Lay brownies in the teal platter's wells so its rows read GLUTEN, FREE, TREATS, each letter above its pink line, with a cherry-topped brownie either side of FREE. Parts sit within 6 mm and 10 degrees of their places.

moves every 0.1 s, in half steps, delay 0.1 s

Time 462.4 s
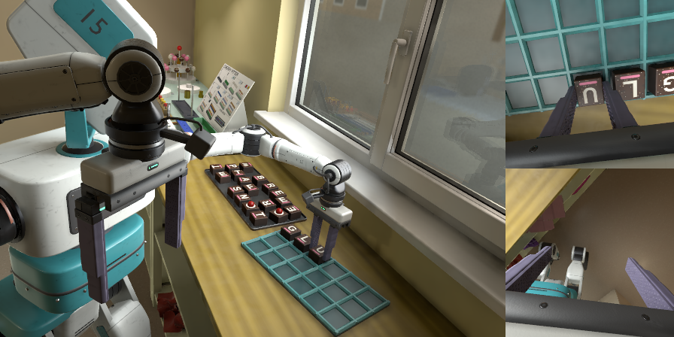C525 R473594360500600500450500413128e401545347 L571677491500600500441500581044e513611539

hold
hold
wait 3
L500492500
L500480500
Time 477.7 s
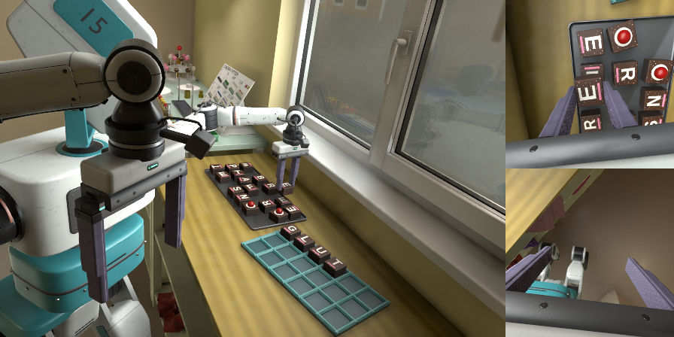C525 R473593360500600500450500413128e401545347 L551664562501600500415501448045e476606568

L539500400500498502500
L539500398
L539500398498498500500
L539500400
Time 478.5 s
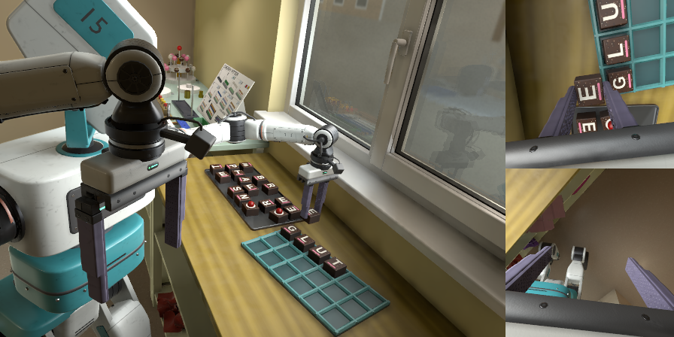C525 R473594360500600500450500413128e401545347 L567664521499600500416500445045e499608555

Re500502500 L539498400498498498500e556496438
L539500400
L541498400500498498500
L541500400500498500500
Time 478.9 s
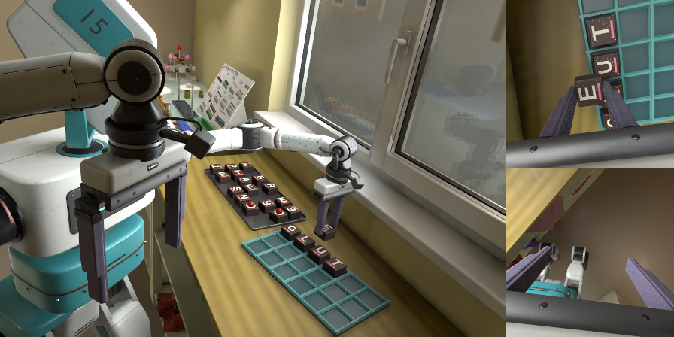C525 R473593360500600500450500413128e401545347 L576664499500600500417500444045e512608541

L539502398
L539504400500498498500
L535510409500498498500
L530514422
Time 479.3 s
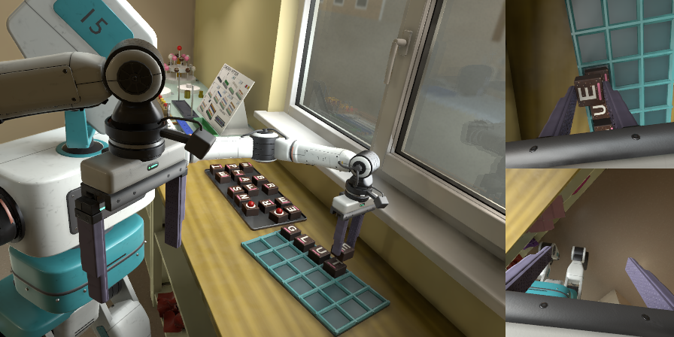C525 R473593360500600500450500413128e401545347 L584664477499600501418500443045e522608521

L525518440500498498500
L519518455
L512512474
L504506489498500500500
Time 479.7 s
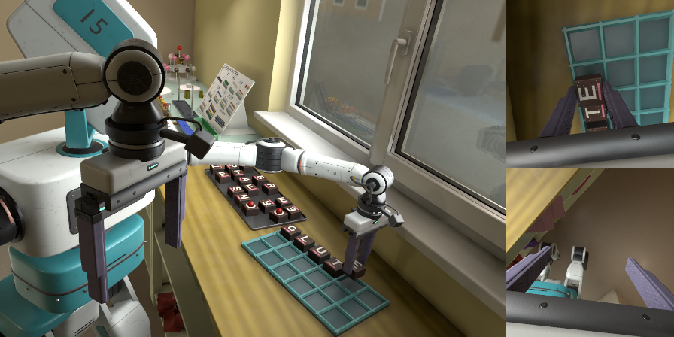C525 R473594360500600500450500413128e401545347 L589668465500600501419500442045e526608505

L503504496
hold
hold
hold
hold
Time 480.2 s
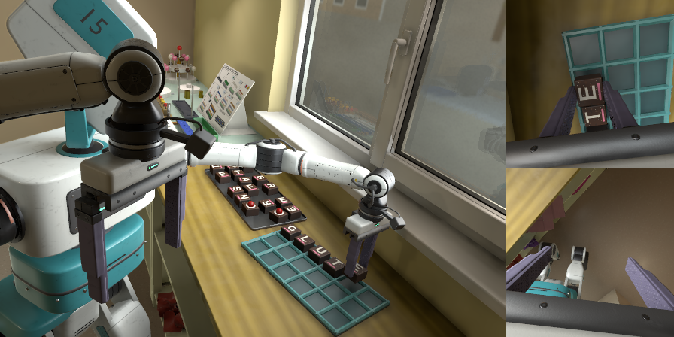C525 R473594360500600500450500413128e401545347 L590669464500600500419500442045e526608503

hold
L498508500
L498518502
L498530502
L498534502
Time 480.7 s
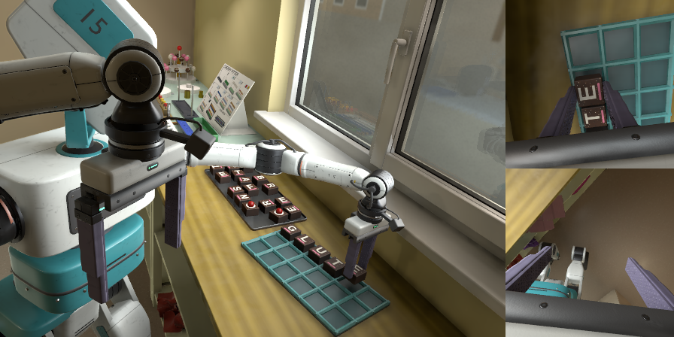C525 R473594360500600500450500413128e401545347 L589671464500600500419500442045e526609504

L500528500
L500516500500500500506
L500506498
hold
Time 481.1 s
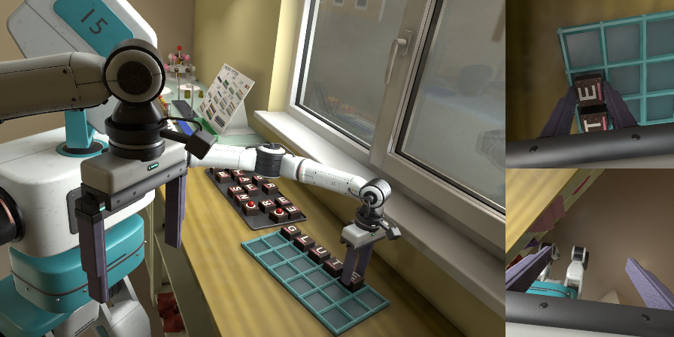C525 R473594360500600500450500413128e401545347 L589677464500600500419500442045e526612505

L500500500
hold
hold
L500492500
L500480500
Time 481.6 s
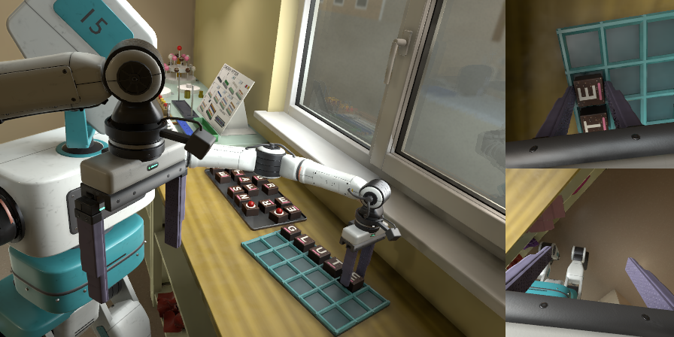C525 R473594360500600500450500413128e401545347 L589677464500600500419500442051e526612505

L498466502
L494456507500500500505
L483456521498500500500
L472464537498502498500
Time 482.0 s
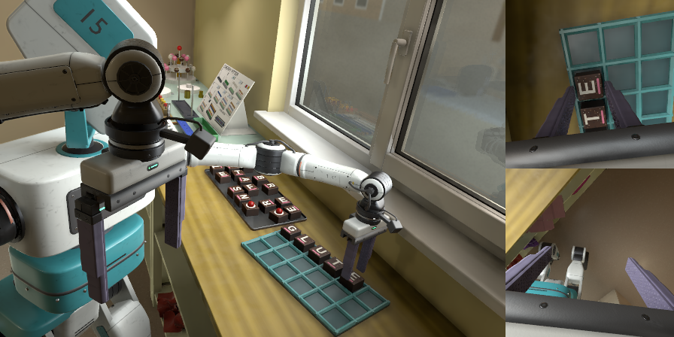C525 R473594360500600500450500413128e401545347 L589670465500600500419500442051e526609506

L458476557496504497500
L445486570496504499500
L439494579496504499500
L436500581496504499500
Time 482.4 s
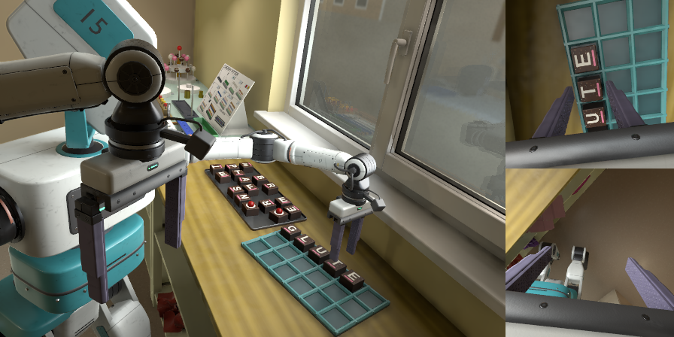C525 R473594360500600500450500413128e401545347 L580664476502600498417501444056e521609525

L436502583
L434502582496504501500
L436500581496504499500
L436500581496504499500
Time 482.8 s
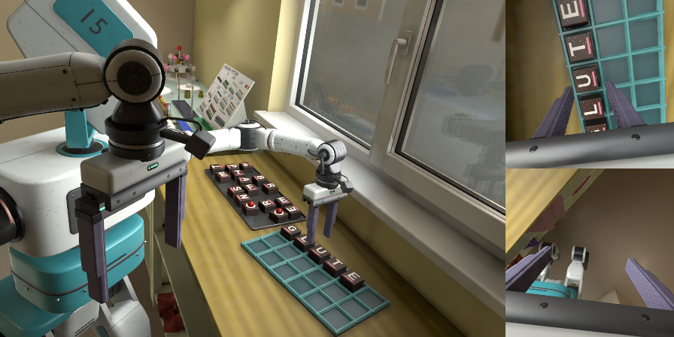C525 R473594360500600500450500413128e401545347 L566664494504600495416501446056e508609546

L436500581496504499500
L436502583496504499500
L436500581498504502500
L436500581498504502500e409492547
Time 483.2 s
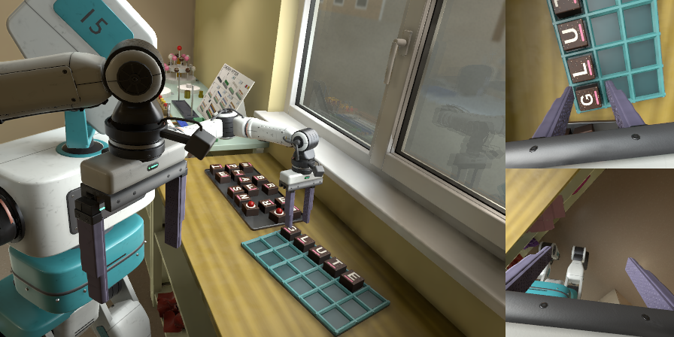C525 R473594360500600500450500413128e401545347 L552664512506599492414501448056e489607562

L436500581496504499500e404498540
L436500581496504499500
L436502581496504499500
L436502581496504499500
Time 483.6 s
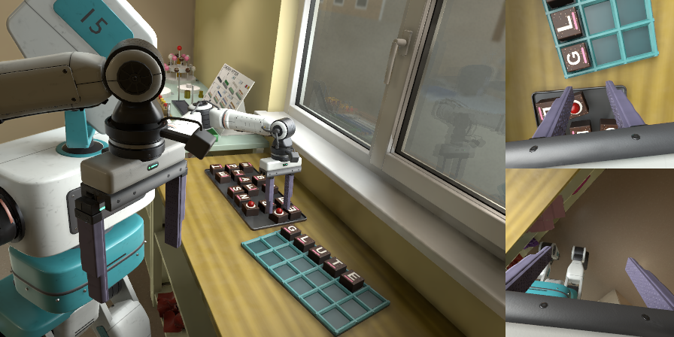C525 R473593360500600500450500413128e401545347 L539664529507599489413500451056e468605571

L438500581498504500500e406500509
L438500581498504500500e416510503
L441504578496504499500
L444508572496504499500
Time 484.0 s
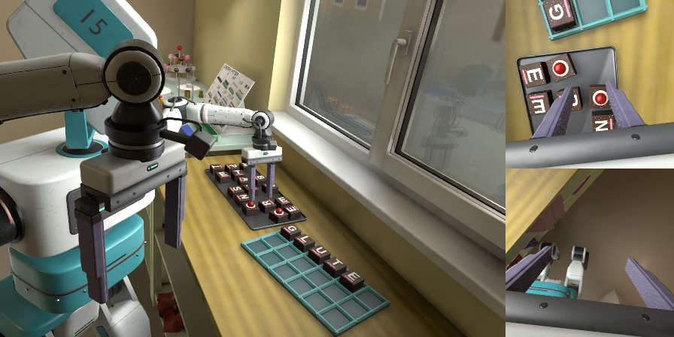C525 R473594360500600500450500413128e401545347 L525664547508599486411500454056e447606573

L453514562498504500500
L464522548498504500500
L477530532498504500500
L486532520498502500500e484514499
